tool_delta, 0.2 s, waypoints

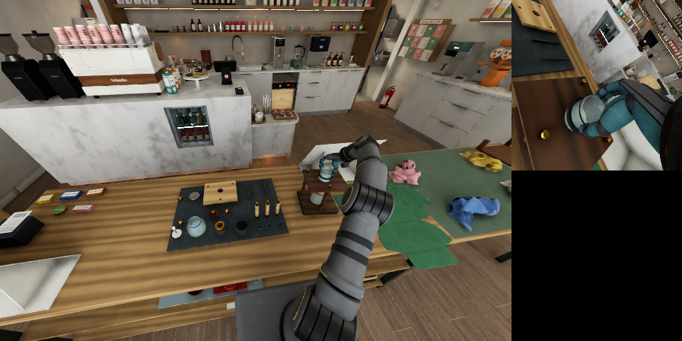R 339 533 607, 1 100 -2, -53 2 85, 48, tips 12 9 104, 20 70 105, 5 69 105. Base. Head -9 41. Camera 1571, 0 66 75, 100 0 0

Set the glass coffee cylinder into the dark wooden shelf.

R500500506500500500485t503519497i499490499m500489498 B500500500 E501500
